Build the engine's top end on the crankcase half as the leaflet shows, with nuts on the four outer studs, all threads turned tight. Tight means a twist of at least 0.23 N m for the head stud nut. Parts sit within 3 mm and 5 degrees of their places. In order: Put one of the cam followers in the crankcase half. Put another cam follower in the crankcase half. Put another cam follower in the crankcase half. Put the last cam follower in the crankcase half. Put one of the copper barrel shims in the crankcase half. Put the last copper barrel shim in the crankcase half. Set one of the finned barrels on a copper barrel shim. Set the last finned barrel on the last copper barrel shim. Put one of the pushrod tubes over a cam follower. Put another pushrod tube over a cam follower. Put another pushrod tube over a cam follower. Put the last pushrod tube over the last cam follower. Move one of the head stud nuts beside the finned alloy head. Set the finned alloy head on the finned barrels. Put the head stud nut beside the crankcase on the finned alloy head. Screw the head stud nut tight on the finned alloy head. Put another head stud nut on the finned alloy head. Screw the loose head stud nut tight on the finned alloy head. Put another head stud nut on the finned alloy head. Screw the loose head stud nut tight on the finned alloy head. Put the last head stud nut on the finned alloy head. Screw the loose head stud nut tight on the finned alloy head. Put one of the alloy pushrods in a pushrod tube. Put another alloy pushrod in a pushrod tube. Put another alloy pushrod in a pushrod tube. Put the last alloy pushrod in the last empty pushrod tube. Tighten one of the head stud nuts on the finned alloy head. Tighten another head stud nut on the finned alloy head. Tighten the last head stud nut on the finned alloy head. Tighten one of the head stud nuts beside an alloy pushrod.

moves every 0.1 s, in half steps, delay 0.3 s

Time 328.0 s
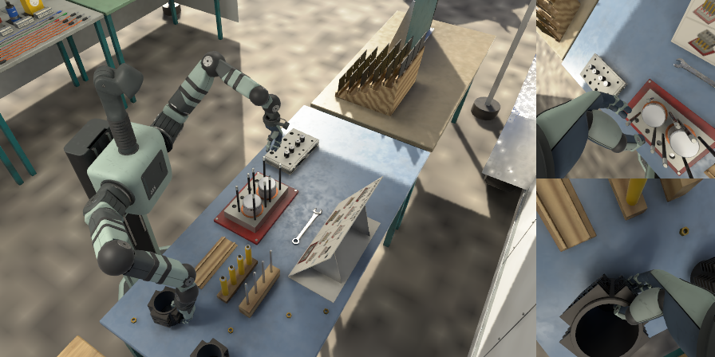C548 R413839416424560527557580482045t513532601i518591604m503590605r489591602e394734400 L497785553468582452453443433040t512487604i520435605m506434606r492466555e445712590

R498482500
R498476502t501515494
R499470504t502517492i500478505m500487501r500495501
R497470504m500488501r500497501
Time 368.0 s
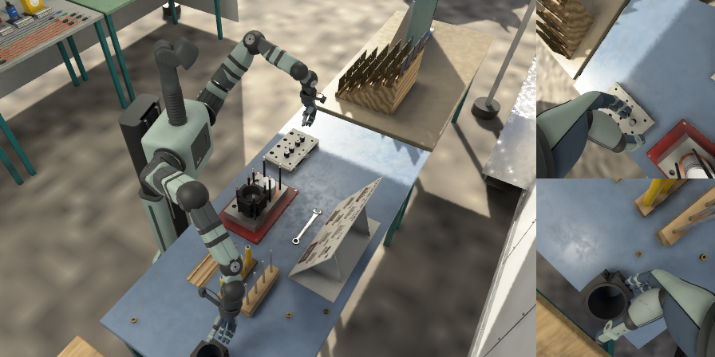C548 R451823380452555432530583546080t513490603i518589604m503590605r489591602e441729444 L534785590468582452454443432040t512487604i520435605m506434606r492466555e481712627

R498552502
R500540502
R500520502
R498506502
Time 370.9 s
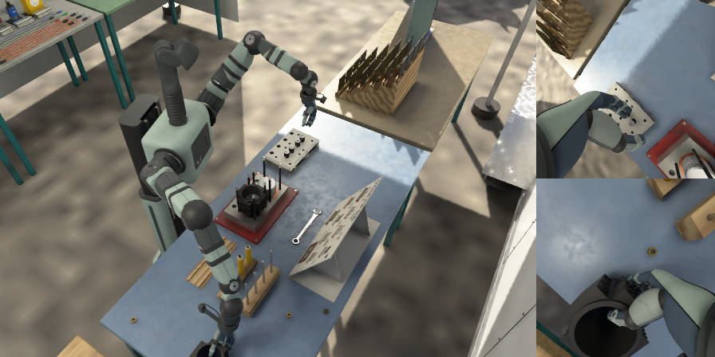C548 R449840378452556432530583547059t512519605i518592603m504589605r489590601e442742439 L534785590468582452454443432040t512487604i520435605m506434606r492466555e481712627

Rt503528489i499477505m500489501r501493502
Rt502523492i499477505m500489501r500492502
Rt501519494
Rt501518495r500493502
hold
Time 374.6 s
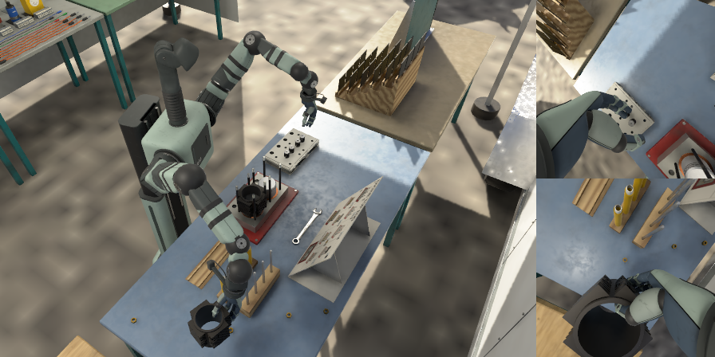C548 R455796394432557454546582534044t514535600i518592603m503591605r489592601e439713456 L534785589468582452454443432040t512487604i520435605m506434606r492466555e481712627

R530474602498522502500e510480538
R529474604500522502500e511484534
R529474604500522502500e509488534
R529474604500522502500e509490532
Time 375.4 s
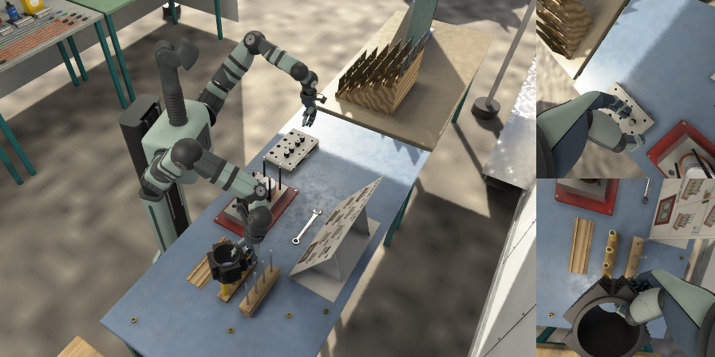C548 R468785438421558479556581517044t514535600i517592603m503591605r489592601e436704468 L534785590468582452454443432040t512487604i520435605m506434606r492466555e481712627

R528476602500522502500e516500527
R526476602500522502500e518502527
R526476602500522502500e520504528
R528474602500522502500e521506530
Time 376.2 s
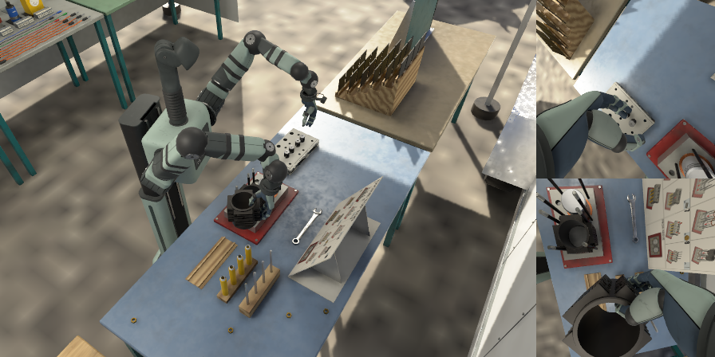C548 R481777483420560506559580497044t514535600i517592603m503591605r489592601e441703476 L534785590468582452454443432040t512487604i520435605m506434606r492466555e481712627

R524476597500522502500e527514543
R524476599502522502500e527516547
R524476599502522502500e525516555
R522476597500522502500e523518557
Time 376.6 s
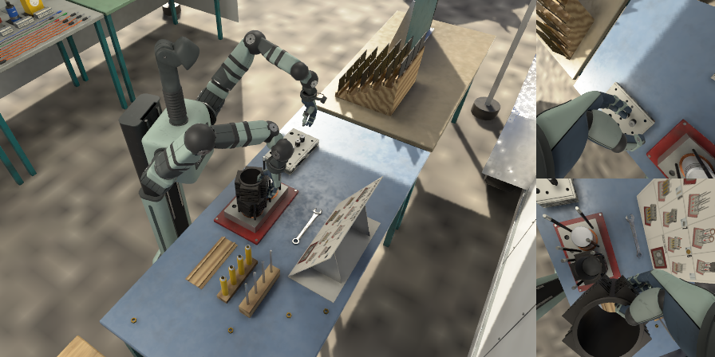C548 R487773505422560518559580488044t514535600i517592603m503591605r489592601e446705483 L534785590468582452454443432040t512487604i520435605m506434606r492466555e481712627

R522478597500522502500e523522559
R521490593502522502500e525530555
R517520578502526502500e532544528
R511546557500526502500e536550500
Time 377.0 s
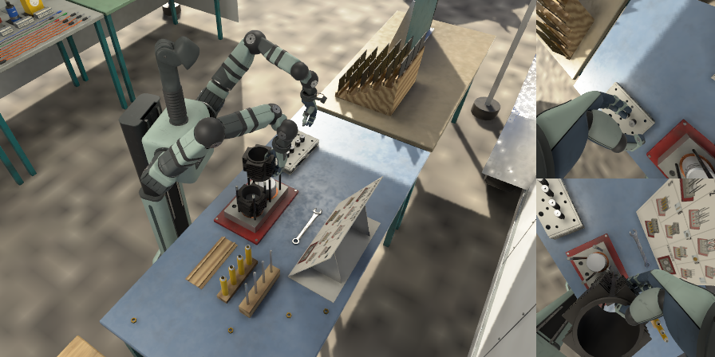C548 R494770528427561532557579478044t514535600i517592603m503591605r489592601e452708494 L534785590468582452454443432040t512487604i520435605m506434606r492466555e481712627

R504550527500520502500e532546479
R497538506502512502500e521536473
R495518495502506502500e509520485
Re502506498
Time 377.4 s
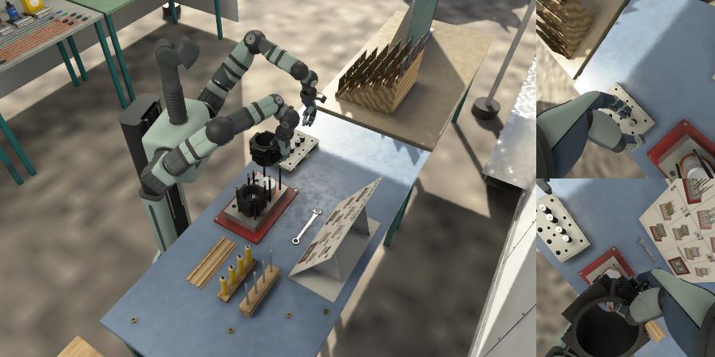C548 R498777545435561544552579468044t515535600i517592603m503591605r489592602e460717495 L534785590468582452454442432040t512487604i520435605m506434606r492466555e481712627

hold
hold
hold
R496516497502498502500
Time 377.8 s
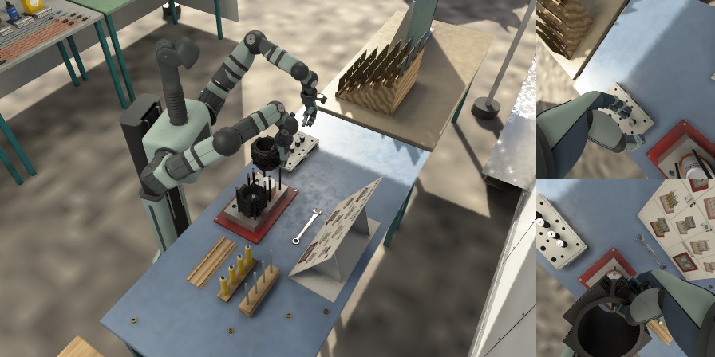C548 R498782545437561548551579466044t514535600i517592603m503591605r489592601e461719493 L534785590468582452454443432040t512487604i520435605m506434606r492466555e481712627

R497540495
R497556495502498502500
R496560497
R494564497
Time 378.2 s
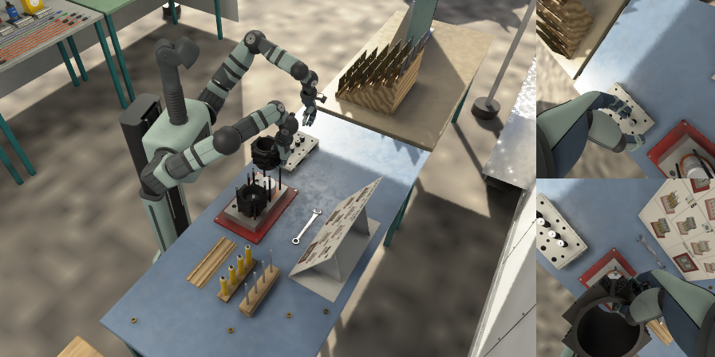C548 R498785545436561547551579466044t514535599i517592603m503591605r489592601e463722492 L534785590468582452454443432040t512487604i520435605m506434606r492466555e481712627

R494562497
R494550497
R494534497
R496512497
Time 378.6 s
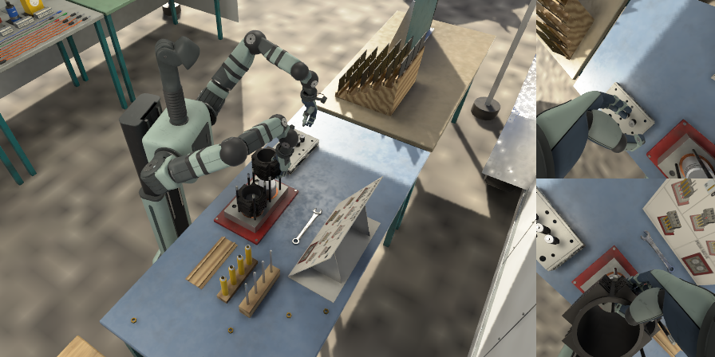C548 R498801545436561546552579467044t514535599i517592603m503591605r489592601e467731489 L534785590468582452454443432040t512487604i520435605m506434606r492466555e481712627

R496498497
hold
hold
R496500497
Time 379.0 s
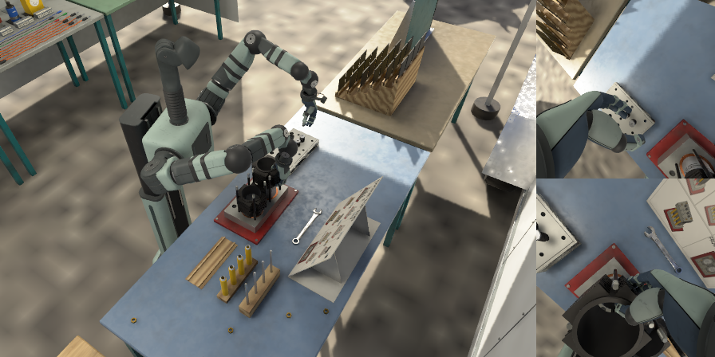C548 R498808545436561547552579467044t514535599i517592603m503591605r489592601e469734488 L534785590468582452454443432040t512487604i520435605m506434606r492466555e481712627

R496508497
R496512497504500503500
R496512497
R497516495
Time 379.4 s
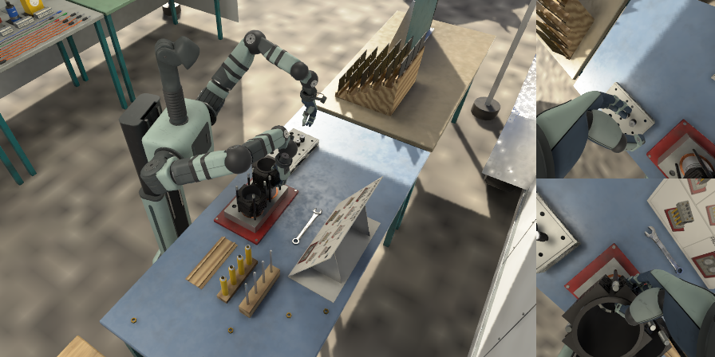C548 R498810545436561546552579467044t514535599i517592603m503591605r489592601e469735488 L534785590468582452454443432040t512487604i520435605m506434606r492466555e481712627

R496522497
R496526499501500504500
R496528499
R496528497
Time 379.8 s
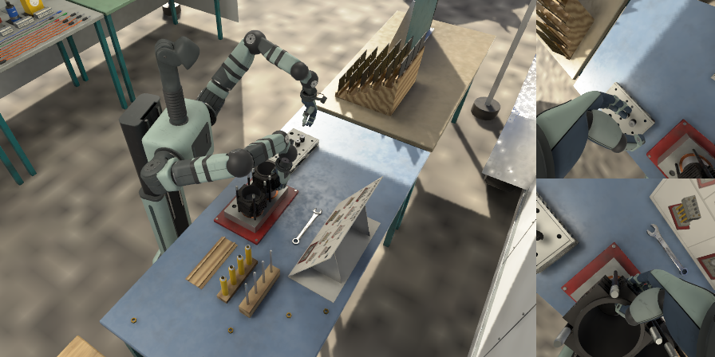C548 R498816545436561547552579468043t514535599i517592603m503591605r489592601e470739488 L534785590468582452454443432040t512487604i520435605m506434606r492466555e481712627

R496524497
R496510499
hold
hold
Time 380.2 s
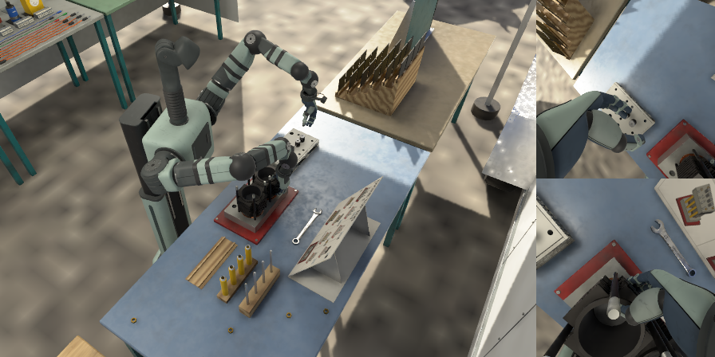C548 R498824545436560547551580468044t514535599i517592603m503591605r489592601e472743488 L534785590468582452454443432040t512487604i520435605m506434606r492466555e481712627

hold
R494500499502500500500t502510496i500484504m500491501r500495502
Rt501503499i500495502m500497501r500498501
Rt500499500i500501500m500501500r500501500
Rr500500499
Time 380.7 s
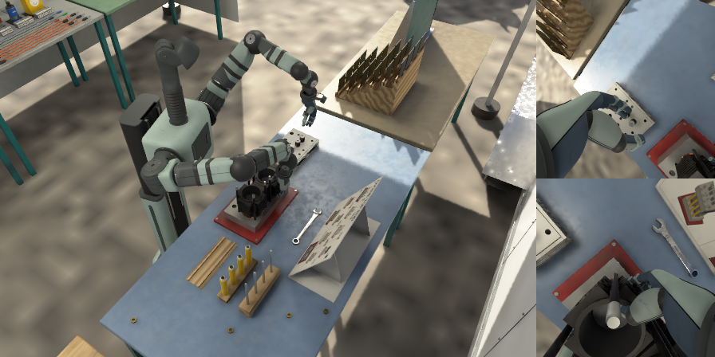C548 R498824545436561547552579468043t514535599i517592603m503591605r489592601e472744487 L534785590468582452454443432040t512487604i520435605m506434606r492466555e481712627

Rm500499500r500499500
Rt500499500
Rt500498500i500498501
Rt500487503i500497501m500498500r500497501
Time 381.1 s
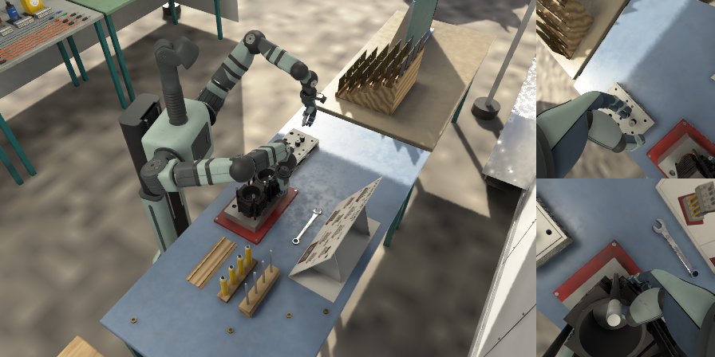C548 R498824545436560548552580469047t513533600i517594602m503592605r489594601e472744488 L534785590468582452454443432040t512487604i520435605m506434606r492466555e481712627

Rt500474504i500495502m500497500r500496501
Rt500466503i500494502m500497500r500496502
Rt500474503i500494503m501497501r500496502
Rt500481500m501497501r501496502
Rt500489499i500493503r501496501
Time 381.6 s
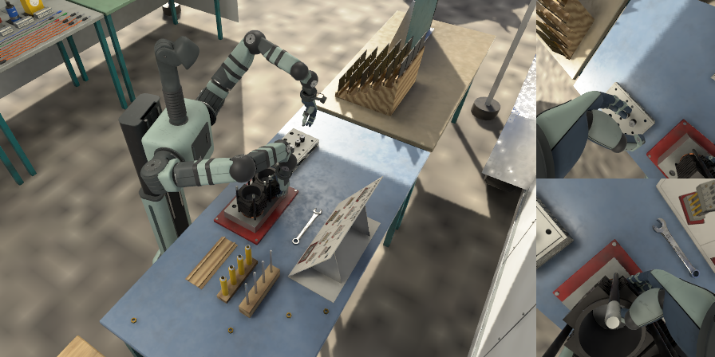C548 R498825545436560548552580469063t513516603i518593603m503591605r489592601e472744488 L534785590468582452454443432040t512487604i520435605m506434606r492466555e481712627

Rr500496501
Rr500496501
Ri500493502m500498500
hold
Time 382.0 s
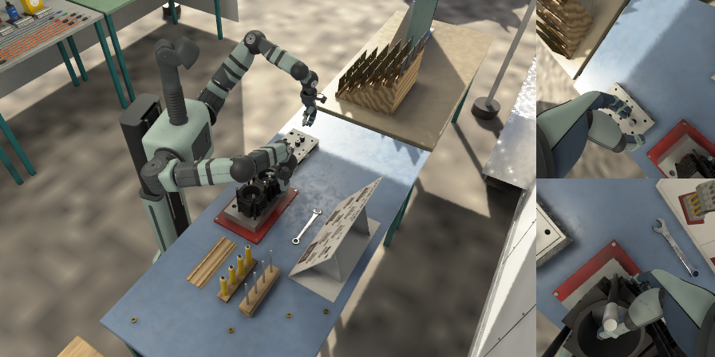C548 R499825544436560548551580469080t513490603i518591604m504590605r490590602e472744488 L534785590468582452454443432040t512487604i520435605m506434606r492466555e481712627

hold
Ri499493502m499498500
hold
Ri499492503
hold
R501492496
R508488491m500499501r500496501
R508476491i500492502
R503464492
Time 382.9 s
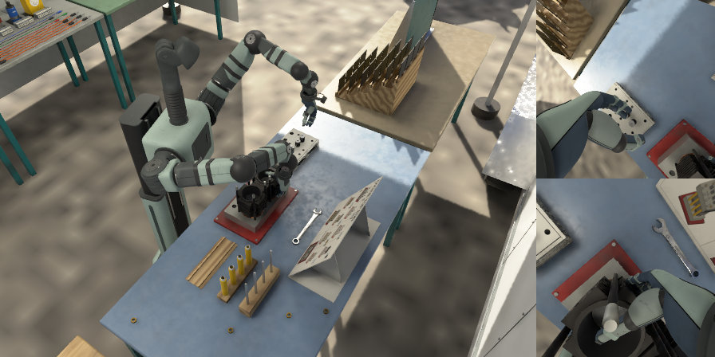C548 R499825544436560548551580469080t513490603i518590604m503589605r490590602e472744488 L534785590468582452454443432040t512487604i520435605m506434606r492466555e481712627

R499460494i500497501r500501499
R497462495i500499500m500501499r500503499
R496476497i500501499
R498490500i500502499
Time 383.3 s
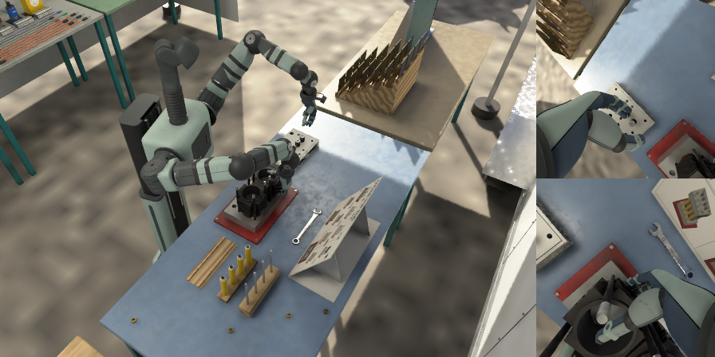C548 R501819543436560548552580469080t513490603i518583606m503588606r490587603e471740488 L534785590468582452454443432040t512487604i520435605m506434606r492466555e481712627

Ri500505498
Ri500506498
Ri500507497
Ri500506498
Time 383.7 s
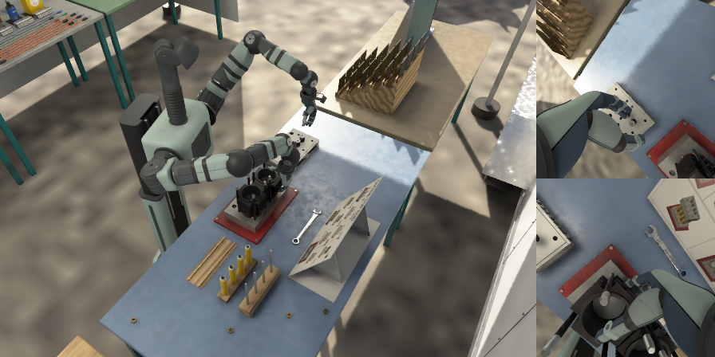C548 R501815543436560548551580469080t513490603i517583606m503589605r490590602e470738488 L534785590468582452454443432040t512487604i520435605m506434606r492466555e481712627

R496502497i500504499
R495504493
hold
R497500495
hold
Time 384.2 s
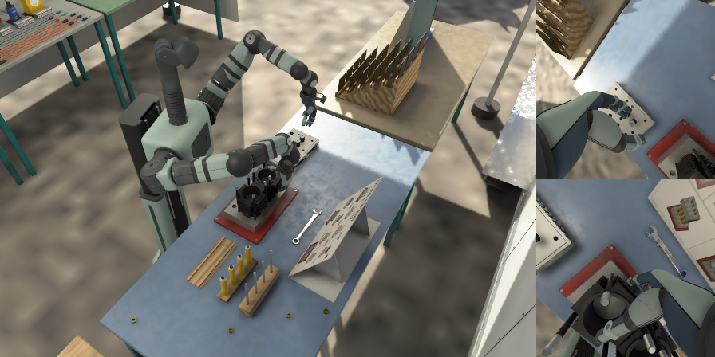C548 R500815543436560548551580469080t513489603i517588605m503589605r490590602e470738487 L534785590468582452454443432040t512487604i520435605m506434606r492466555e481712627

hold
hold
R498474500 L495502483502508498500t500498500i500501500m500502500
R498448500 L492506464503518494500t501494499i500503500m500504499r500500499
R496438497 L488508449504526490500t500499500i500501500m500501500r500500501
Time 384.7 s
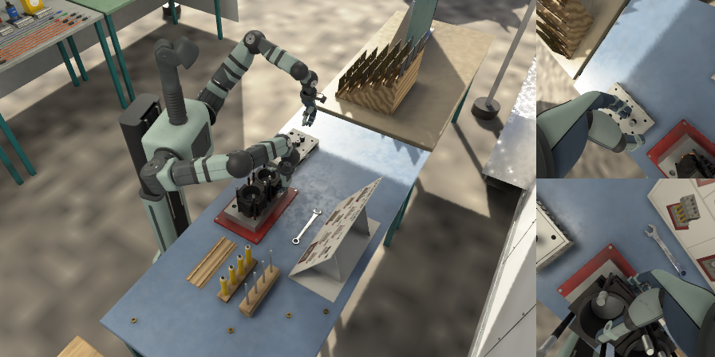C548 R500816542436560548551580469080t513489603i517589604m503589605r490590602e470738487 L534785590468582452454443432040t512487604i520435605m506434606r492466555e481712627

R495436495 L486512439506530491500r500500501
R497442483 L487514435506532491500
R500454465 L487514435506534489500
R500466437 L487512433506534489500
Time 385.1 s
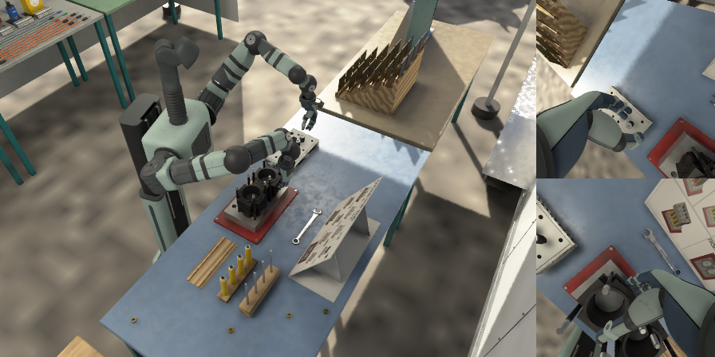C548 R500805542436560548551580469080t513489603i517589604m503589605r490590602e467731487 L533787582466585459441447439035t513484604i520436605m506437605r492466555e483711622

R499476411 L487512433506534489500
R499482398 L485514435506534489500
R499482396 L485514435506534489500
R499480398 L487512435506532491500
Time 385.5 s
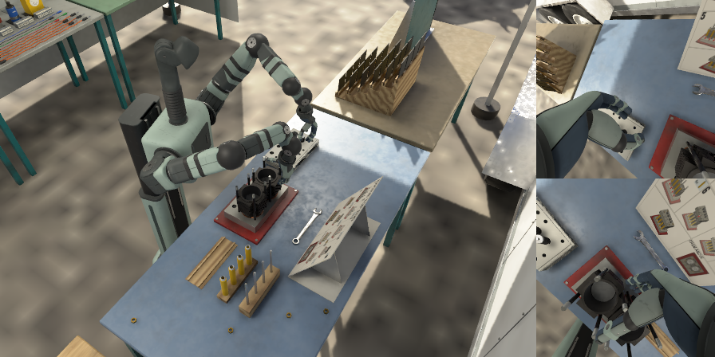C548 R501796532436560548551580469080t513489603i517589604m503589605r490590602e463725481 L530791568463589473424455454037t513485604i520436605m506436606r492466556e485709613

R499480398 L486514437506532491500
R499482398 L486514437504534488500
R499482398e489496490 L485514435504534488500e506510450
R500482401e496498497 L485514435504534488500
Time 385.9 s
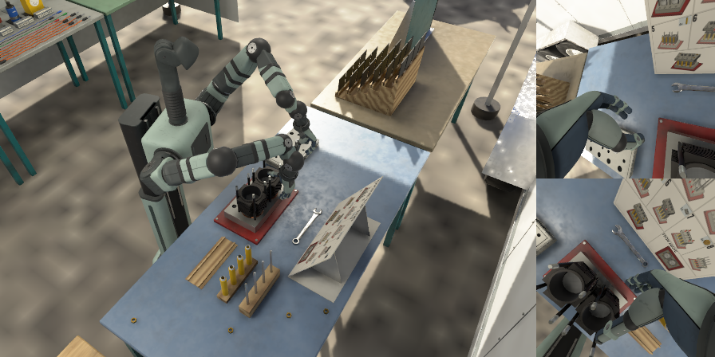C548 R501792509436560548551580469080t513489603i517589604m503589605r490590602e457721472 L528794554465593487411463473037t513485604i520436605m506436606r492466556e486708601

R500482401e501496506 L486514437500534490500
R500480405498500500500e504498511 L486514439496532489500
R498482413 L486514439496532489500
R497486431 L486514439496534489500
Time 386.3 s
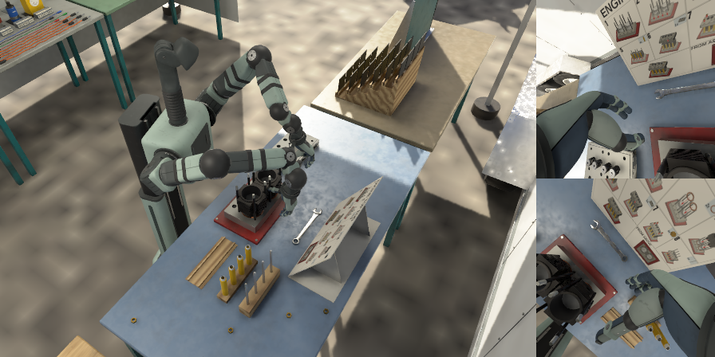C548 R502788486436559549551580469080t513489603i517589604m503589605r490590602e454719470 L525798540471596498404471497037t513485604i520436605m506436606r492466556e487710591

R498492453 L486514439494534489500
R498496477 L486514441494534489500
R497498495 L486514441496534489500
L486514441496534489500
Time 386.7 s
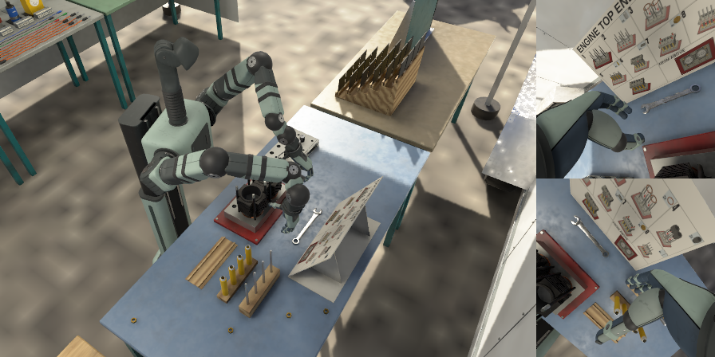C548 R502785468436560549551580469080t513489603i517589604m503589605r490590602e455720471 L522801526479598502405479523037t513485604i520436605m506436606r492466556e487712584

L486516439494532489500
L486514439494532489500
L486514441496534489500
L487514443496532489500
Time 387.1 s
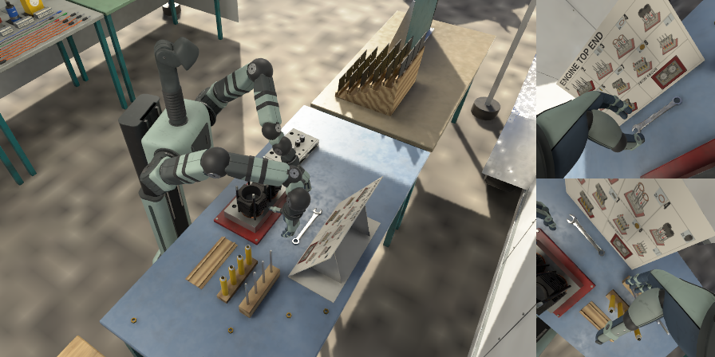C548 R502784467436560549551580469080t513489603i517589604m503589605r490590602e455720471 L520805512488599503413488548037t513485604i520436605m506436606r492466556e487715577

L488514447496530489500
L490512460495524491500
L492508472497516495500
L494502487498508498500
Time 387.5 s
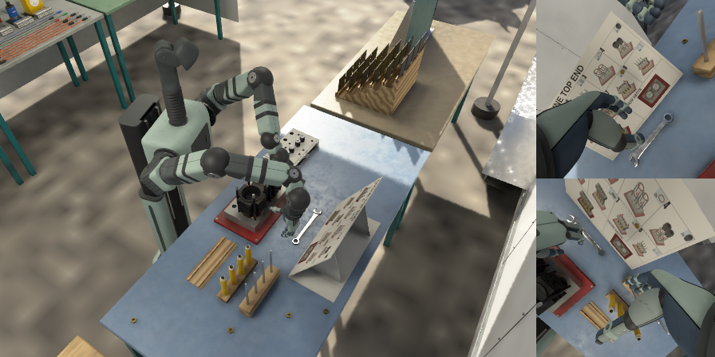C548 R502784467436560549551580469080t513489603i517589604m503589605r490590602e455720471 L517809498497600502427496568037t513485604i520436605m506436606r492466556e487719570

hold
hold
hold
hold
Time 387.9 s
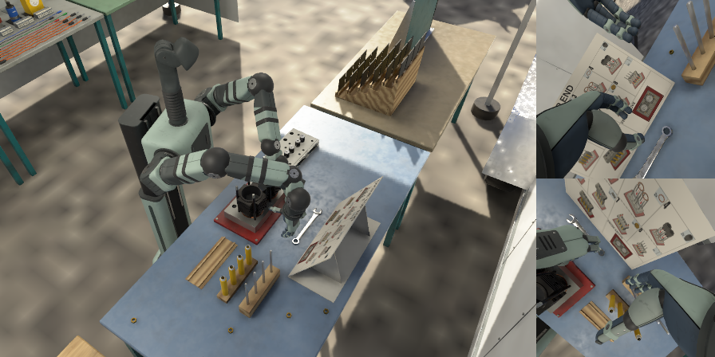C548 R502785467436560549551580469080t513489603i517589604m503589605r490590602e455720471 L516810493500600500434500575037t513485604i520436605m506436606r492466556e488720567

L500498502
R497500504
R499500506
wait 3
B497499495
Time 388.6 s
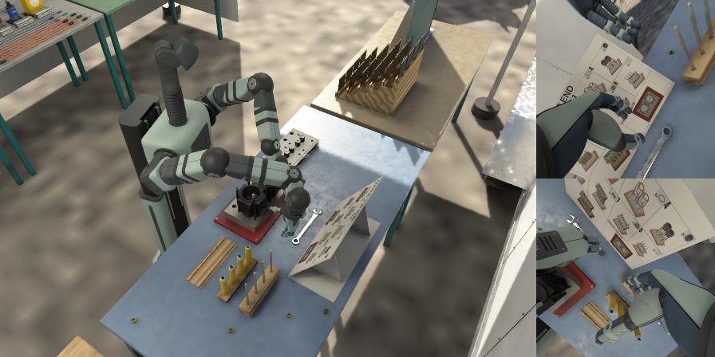C548 R502785467436560549551580469080t513489603i517589604m503589605r490590602e456720471 L517810493500600500434500575037t513485604i520436605m506436606r492466556e488720568

B490495482
B480490464
B472487450
B467485442
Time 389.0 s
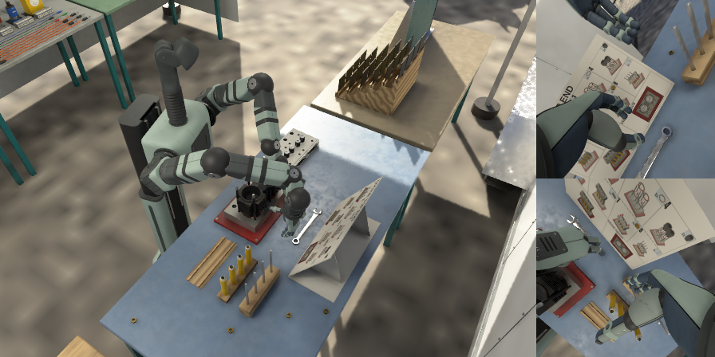C548 R501785466436560549550580468080t513489603i517589604m503589605r490590602e452720470 L515810492500600500435500576037t513485604i520436605m506436606r492466556e486720565

B467485442
B471487449
B480491463
B490496482
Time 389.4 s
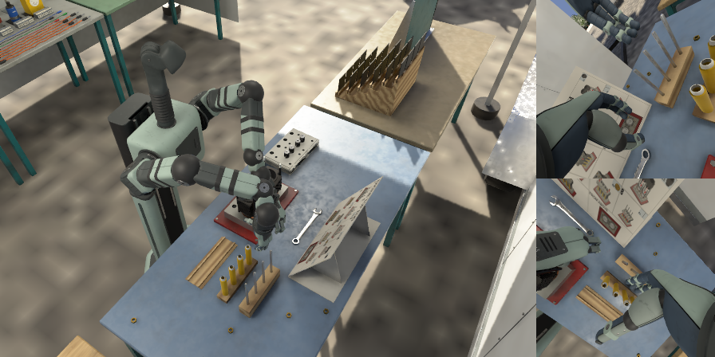C548 R471784450445560559545580461080t513489603i517589604m503589605r490590602e422719461 L489810473500600500448500585037t513485604i520436605m506436606r492466556e472720550

hold
hold
hold
hold
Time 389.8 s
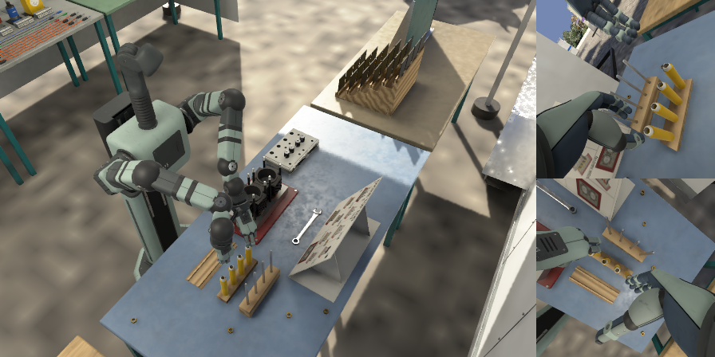C548 R453784443451560564542580457080t513489603i517589604m503589605r490590602e410720460 L473810465501600500456500590037t513485604i520436605m506436606r492466556e466721544

hold
hold
hold
hold
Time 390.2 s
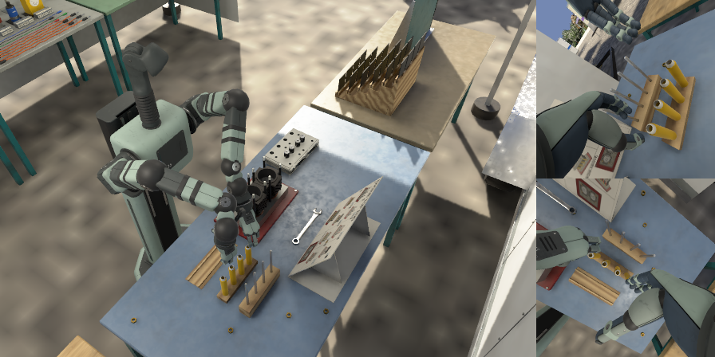C548 R454785443451560563541580457080t513489603i517589604m503589605r490590602e410720460 L475810465500600500456500590037t513485604i520436605m506436606r492466556e466720544

L501512504
L497524504
L497528504
L499526504
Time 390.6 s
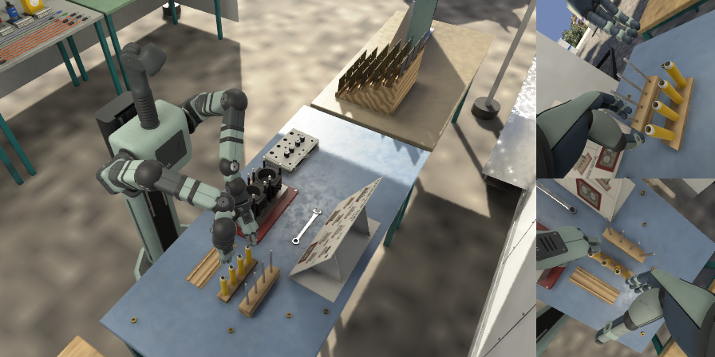C548 R454785443451560563541580457080t513489603i517589604m503589605r490590602e410720460 L475810465500600500456500590037t513485604i520436605m506436606r492466556e466721544

L499516504
hold
R497498504
hold
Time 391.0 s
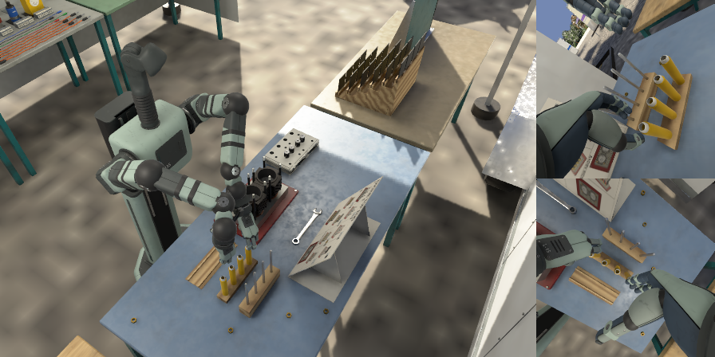C548 R454785443451560563541580457080t513489603i517589604m503589605r490590602e410720460 L474816465500600500456500590037t513485604i520436605m506436606r492466556e467724542

L500498502
hold
L498508502
L498526502
L498536502
L496538501
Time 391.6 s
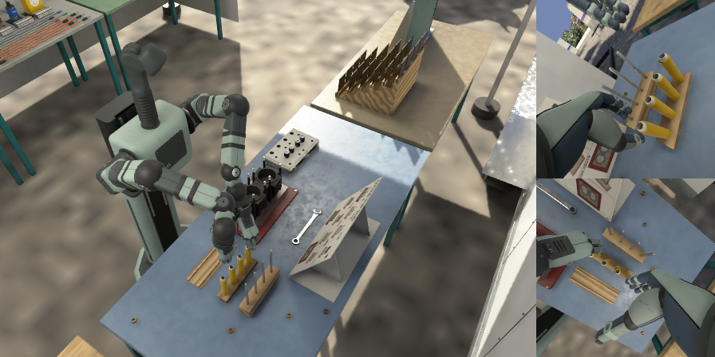C548 R454784443451560563541580457080t513489603i517589604m503589605r490590602e410720460 L474817465500600500456500590037t513485604i520436605m506436606r492466556e467724542

L497526504
L497510504
hold
hold
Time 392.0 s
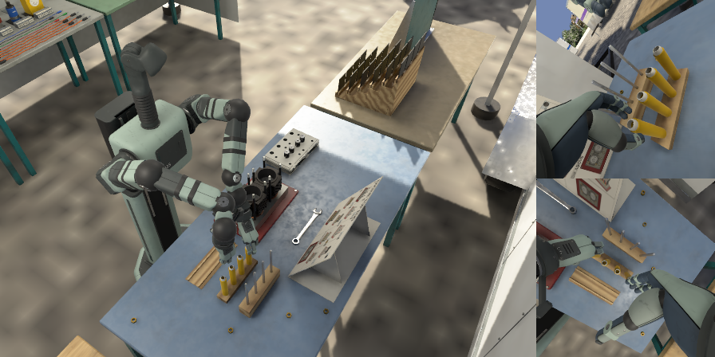C548 R454785443451560563541580457080t513489603i517589604m503589605r490590602e410720460 L474825465500600500456500590037t513485604i520436605m506436606r492466556e468729539

Lt500497500i500503500m500504500
Lt500493500i500507500m500508500
Lt500490500i500510500m500511500
Lt500490500i500506500m500506500
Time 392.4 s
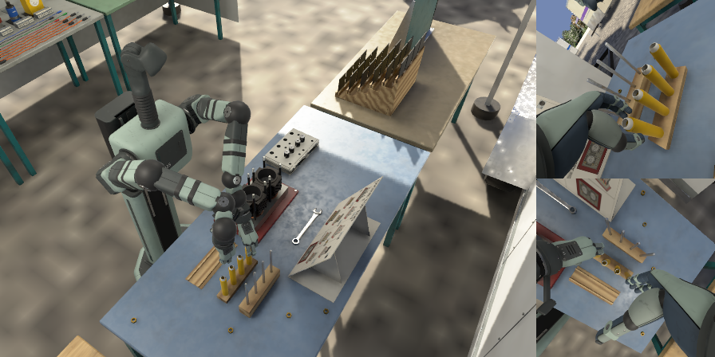C548 R454784443451560563541580457080t513489603i517589604m503589605r490590602e410720460 L474825465500600500456500590037t513485604i520436605m506436606r492466556e468729539

Lt500496500i500505500m500506500
Li500501500m500503499
Lt501492497i499504499m499507497r500500498
L500500502t502483494i499507497m499509495
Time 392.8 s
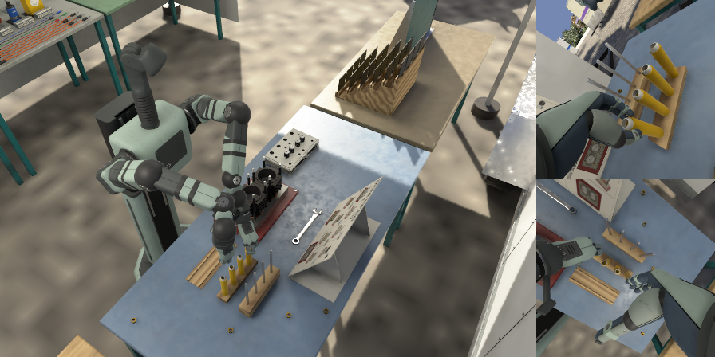C548 R454785443451560563541580457080t513489603i517589604m503589605r490590602e410720460 L474825465500600500456500590019t513477605i520445605m506445606r492466556e468729539

L500494502t502481493i499508497m499510495r500500497
L500480502t501481494i499509497m500510496
L500472502t500482494r500500498
L497472504t499488497i499506499m500508498r500500498
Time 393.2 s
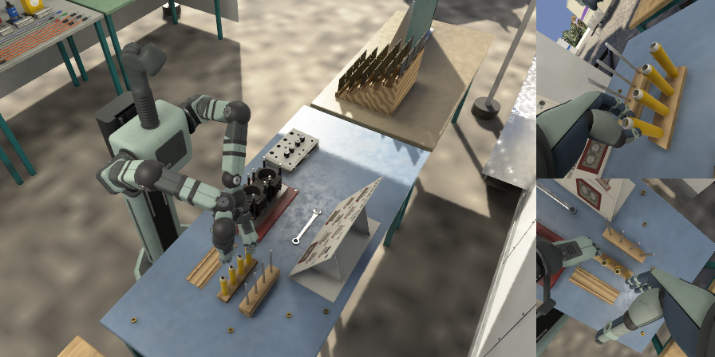C548 R454785443451560563541580457080t513489603i517589604m503589605r490590602e410720460 L474825465500600500456500590016t514475604i519447605m505447605r492466554e468729539

L497480504i499505499r500500498
L500490502r500500498
L500496502500500502500t500487496m500508496r500500498
Lt500485495i499506498m500509496r500500498
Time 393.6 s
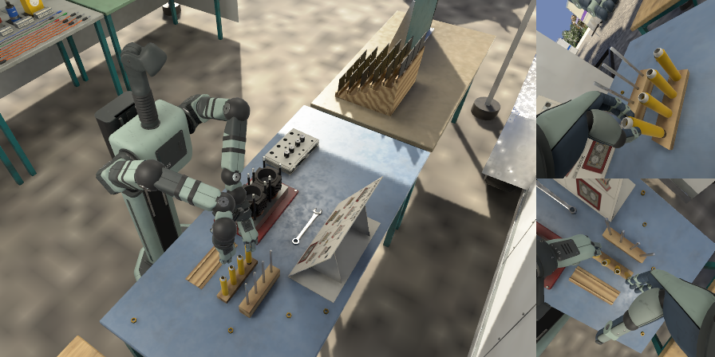C548 R454784443451560563541580457080t513489603i517589604m503589605r490590602e410720460 L474820465500600500456500590016t513475604i520447605m505446606r492466552e467726541

Lt500484495i499507498r500499498
Lt500483494r500499498
Lm499510496
L499498504r500499499
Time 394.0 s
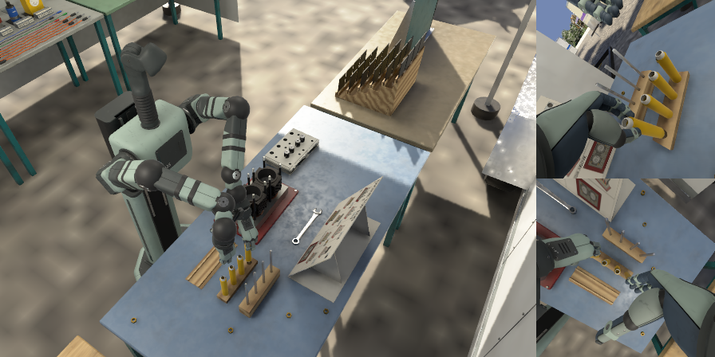C548 R454785443451560563541580457080t513489603i517589604m503589605r490590602e410720460 L474820465499600500456500590016t513476604i519447605m505447606r492466549e467726541

hold
hold
hold
L500472502498508500500i499508497r500499499
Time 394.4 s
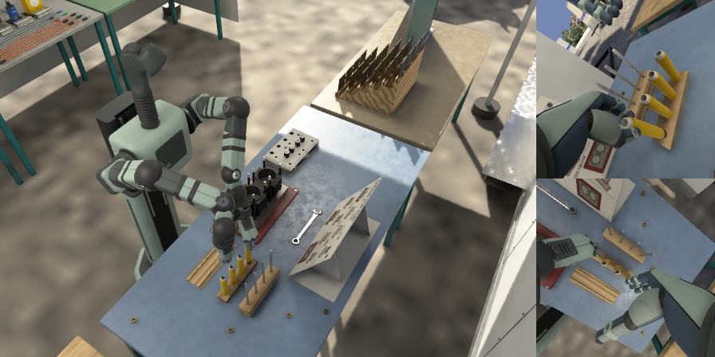C548 R454785443451560563541580457080t513489603i517589604m503589605r490590602e410720460 L474820465499600500456500590016t513475604i520447605m505447606r492465547e467726541

L500444502498516500500
L497420504500522500500
L497404506500528500500t500483494m500511495
L496396510500530500500
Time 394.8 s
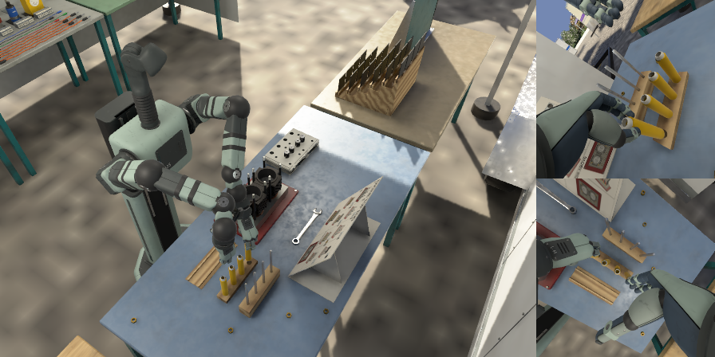C548 R454785443451560563541580457080t513489603i517589604m503589605r490590602e410720460 L474816465500600499459500591015t513475604i520448605m504447606r492464547e467722544

L497398518500532500500
L496408538500534500500e512468565
L494420558498534502500e516472576
L493438578498534502500e512476585
